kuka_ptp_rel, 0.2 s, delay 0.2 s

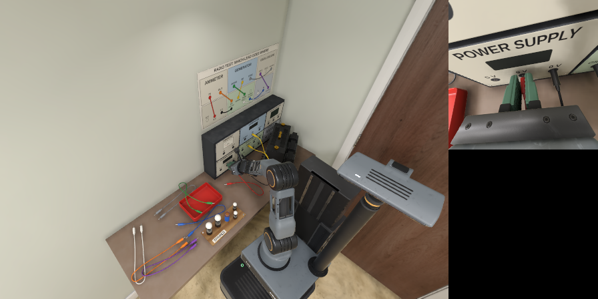R joints 112 13 125 -63 -26 -136, -53 -488 78, 9 -84 -54, -99 -11 0, 11. Torso joints 365. Base. Camera 522 194 1039, -45 -58 -68, -80 60 1

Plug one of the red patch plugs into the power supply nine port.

PTP_REL {A1 -0.37, A2 0.58, A3 -0.89, A4 -0.02, A5 0.37, A6 0.33}
GRIP(0.0)
